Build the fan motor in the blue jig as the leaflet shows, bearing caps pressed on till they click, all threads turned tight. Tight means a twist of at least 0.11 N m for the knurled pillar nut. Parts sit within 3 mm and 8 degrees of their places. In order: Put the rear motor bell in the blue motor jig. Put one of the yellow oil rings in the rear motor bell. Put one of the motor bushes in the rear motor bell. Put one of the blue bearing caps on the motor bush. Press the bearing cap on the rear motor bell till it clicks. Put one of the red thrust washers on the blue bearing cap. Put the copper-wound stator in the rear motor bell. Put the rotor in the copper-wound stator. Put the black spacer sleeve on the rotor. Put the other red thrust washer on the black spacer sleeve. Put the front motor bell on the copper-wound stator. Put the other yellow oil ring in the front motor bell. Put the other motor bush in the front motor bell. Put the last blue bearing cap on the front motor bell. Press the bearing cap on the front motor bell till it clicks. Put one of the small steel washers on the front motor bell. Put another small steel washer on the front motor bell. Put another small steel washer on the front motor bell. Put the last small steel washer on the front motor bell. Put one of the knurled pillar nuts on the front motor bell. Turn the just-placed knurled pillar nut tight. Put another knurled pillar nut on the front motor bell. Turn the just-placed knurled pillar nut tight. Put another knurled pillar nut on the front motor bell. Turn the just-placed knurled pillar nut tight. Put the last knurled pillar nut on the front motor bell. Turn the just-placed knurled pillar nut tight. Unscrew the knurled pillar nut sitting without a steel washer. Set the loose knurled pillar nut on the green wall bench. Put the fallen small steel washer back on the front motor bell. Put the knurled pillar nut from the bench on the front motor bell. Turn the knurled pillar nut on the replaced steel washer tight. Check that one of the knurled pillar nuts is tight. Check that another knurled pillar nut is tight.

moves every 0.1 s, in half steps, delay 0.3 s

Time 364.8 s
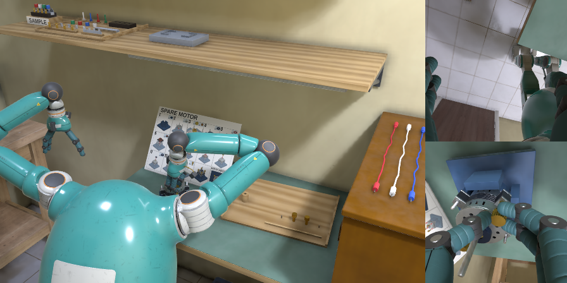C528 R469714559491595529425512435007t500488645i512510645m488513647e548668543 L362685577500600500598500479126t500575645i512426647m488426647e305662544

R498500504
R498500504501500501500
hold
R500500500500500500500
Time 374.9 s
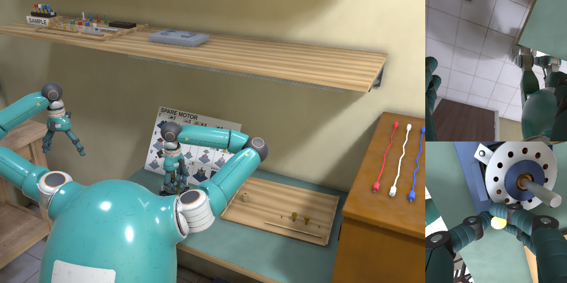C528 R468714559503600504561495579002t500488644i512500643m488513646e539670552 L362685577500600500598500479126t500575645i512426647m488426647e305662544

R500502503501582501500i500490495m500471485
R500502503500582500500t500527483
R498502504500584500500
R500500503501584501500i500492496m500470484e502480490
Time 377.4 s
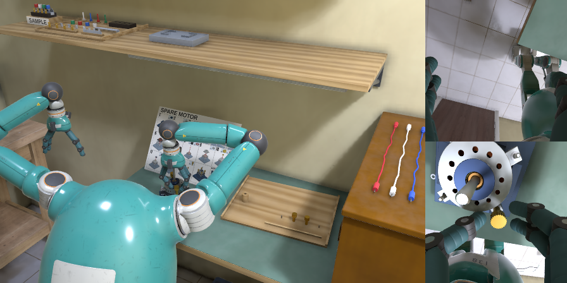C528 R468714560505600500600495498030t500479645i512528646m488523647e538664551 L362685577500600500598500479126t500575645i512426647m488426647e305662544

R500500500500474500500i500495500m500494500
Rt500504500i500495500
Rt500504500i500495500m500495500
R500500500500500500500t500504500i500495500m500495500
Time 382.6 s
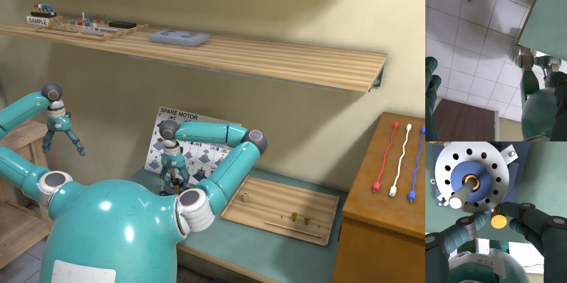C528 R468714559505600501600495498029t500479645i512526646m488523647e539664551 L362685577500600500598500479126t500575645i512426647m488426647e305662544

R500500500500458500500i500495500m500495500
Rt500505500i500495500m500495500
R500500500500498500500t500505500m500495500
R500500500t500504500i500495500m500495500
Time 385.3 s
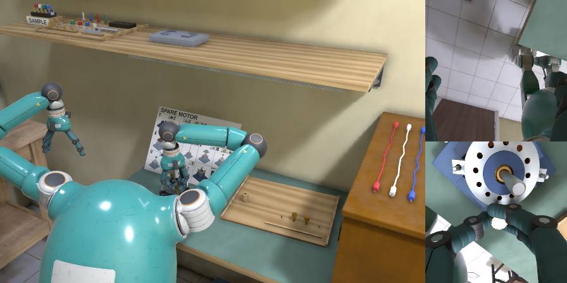C528 R468715559505600502593495537000t500489644i512498642m488513646e538666552 L362685577500600500598500479126t500575645i512426647m488426647e305662544

R503502503500554500500i500496498m500470484
R501502501500536500500
R503502500500528500500i500499500m500468482e502488493
R503502500501526501500
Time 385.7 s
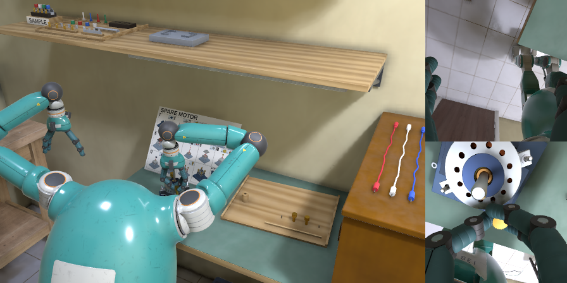C528 R468715560505600500599495487000t500490643i512496641m488515647e538664551 L362685577500600500598500479126t500575645i512426647m488426647e305662544

R503502500501526501500
R503502500500526500500i500500501m500467482
R503502500500526500500
R503502500503524500500i500502502m500466481
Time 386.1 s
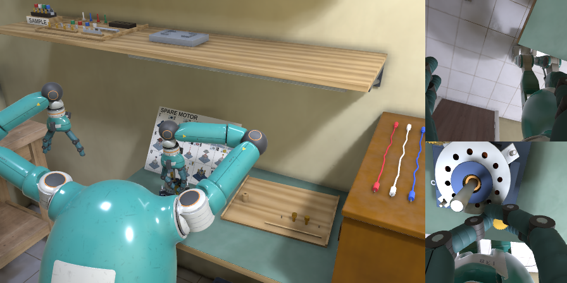C528 R468715560505600499595495469000t500491643i512495641m488515647e538662550 L362685577500600500598500479126t500575645i512426647m488426647e305663544

R503502500503524500500
R503502500500526500500
R503502500500526500500
R503502500500524500500
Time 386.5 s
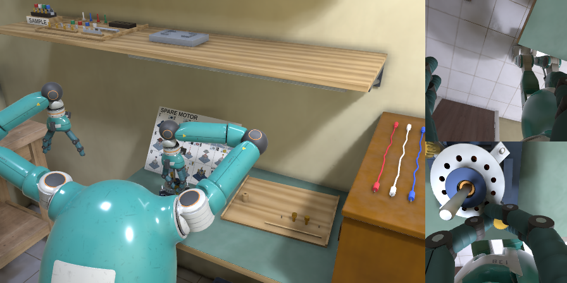C528 R468715560505600499588495453000t500491643i512495642m488515647e538661550 L362685577500600500598500479126t500575645i512426647m488426647e305663544

R503502500501516501500i500503502m500465480
hold
hold
R500502500500502500500t500521489m500472486
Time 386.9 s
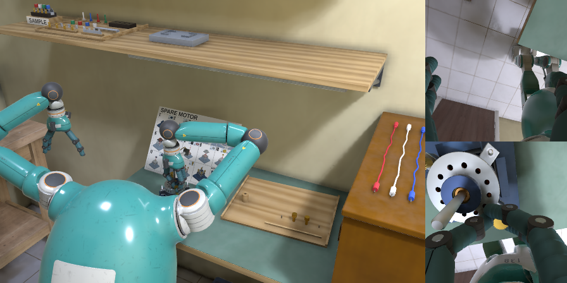C528 R468715560504600498580495440000t500491643i512495642m488515647e539661549 L362685577500600500598500479126t500575645i512426647m488426647e305663544

Rt500507497i500501501m500490497
Rt500499500i500501500m500501500
R501502499t500498500i500502500m500501500
Rt500497499i500504500m500502499
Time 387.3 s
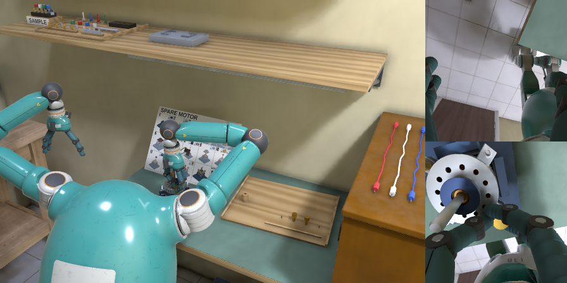C528 R468715560504600498580495440000t500490643i512495642m488516647e539661549 L362685577500600500598500479126t500575645i512426647m488426647e305663544

Rt500497500i500506501m500503500
Rt500491501i500525504m500508499
Ri500531505
Rt500493502i500531504m500503500
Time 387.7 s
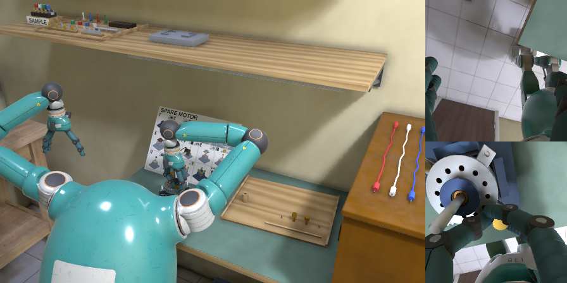C528 R468715560504600498579495439003t500487643i512496641m488518647e539661549 L362685578500600500598500479126t500575645i512426647m488426647e305663544

Rt500494502i500518502m500498500
R499498501t500494502i500501501
R501476501t500493502i500494501m500498500
R510454502t500497501i500497500m500498500
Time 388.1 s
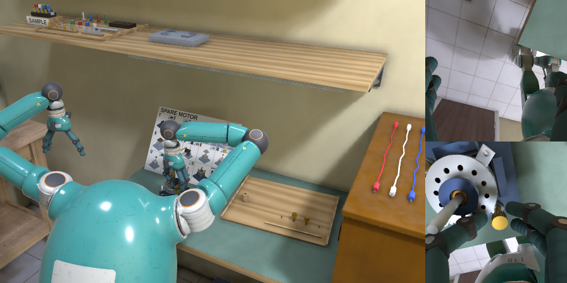C528 R468715560504600498579495439029t500480644i512528646m488524647e539661549 L362685577500600500598500479126t500575645i512426647m488426647e305663544

R541446510500504500500t500501500i500495500
R574454514500508500500t500509498i500495499m500495499
R602470516500508500500t500502499i500497500m500499500e568500426
R618488516500510500500m500501500
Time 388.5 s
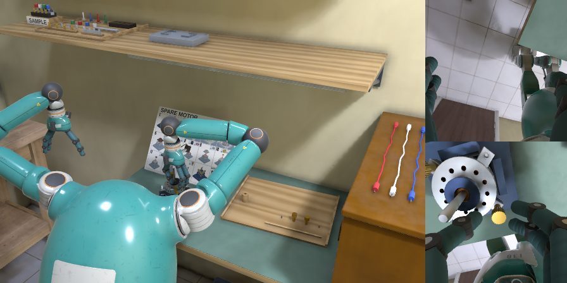C528 R472707561504600498579496438030t500476646i512524647m488521646e541658546 L362685577500600500598500479126t500575645i512426647m488426647e305663544

R624500513499510499500
R626506509499510499500
R622510502499510499500
R622516496500510500500
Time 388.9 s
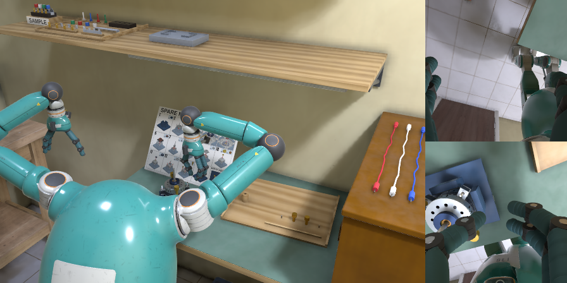C528 R492703564503600498574496433026t500478645i512521647m488520646e556660529 L362685577500600500598500479126t500575645i512426647m488426647e305662544

R622520490499510499500
R623520488499510499500
R619522483499510499500
R620526479501510499500
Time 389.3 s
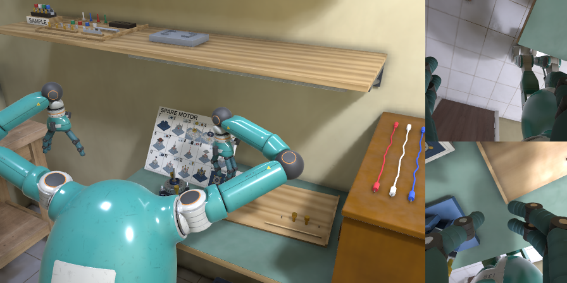C528 R519706564503600497569496428027t500478645i512521647m488521646e565665509 L362685577500600500598500479126t500575645i512426647m488426647e305662544

R618528473501510499500
R615530467499510499500
R613532464499510499500
R610534461501510499500
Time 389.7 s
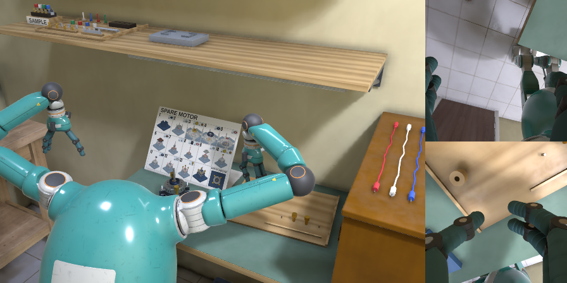C528 R545711560503600496564496423027t500478645i512521647m488521646e568666492 L362685577500600500598500479126t500575645i512426647m488426647e305662544

R603536457501510499500e494500451
R595538456499508499500
R580536461500508500500
R564536467500506500500
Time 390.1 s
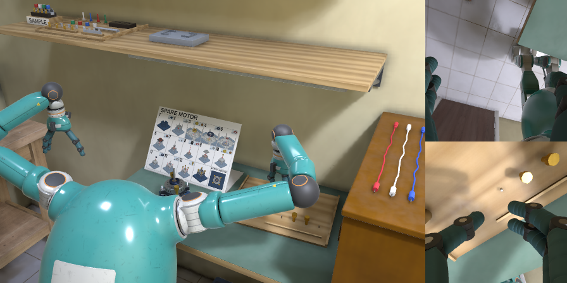C528 R572719551502600496557495418027t500478645i512521647m488521646e567665479 L362685577500600500598500479126t500575645i512426647m488426647e305662544

R544534477500504497500
R531532483
R516518491
hold
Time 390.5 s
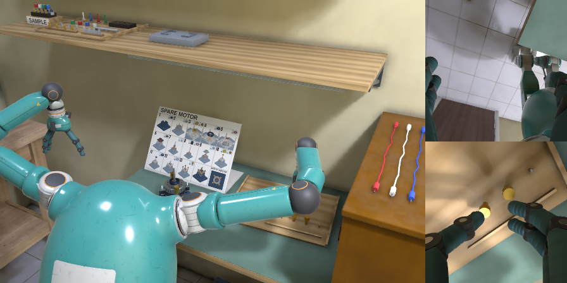C528 R587727544502600496553495415027t500478645i512521647m488521646e566665475 L362685577500600500598500479126t500575645i512426647m488426647e305662544

R499500501500500500500
hold
hold
R500500500
R501508501
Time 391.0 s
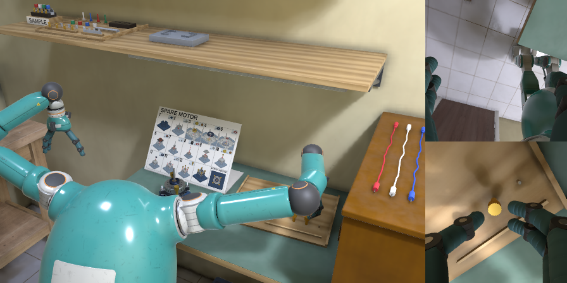C528 R589729543503600496553495415027t500478645i512521647m488521646e566665474 L362685577500600500598500479126t500575645i512426647m488426647e305662544

R501522504
R500528506
R500528503
R500520500
hold
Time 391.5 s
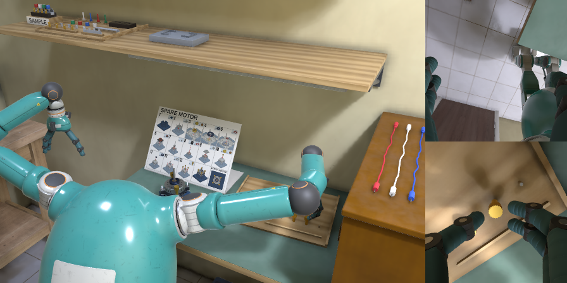C528 R589733544503600496553495415027t500478645i512521647m488521646e566666476 L362685577500600500598500479126t500575645i512426647m488426647e305662544

hold
Rt500503500i500496500m500497500
Rt500504500i500495500m500496500
Ri500495500m500496500
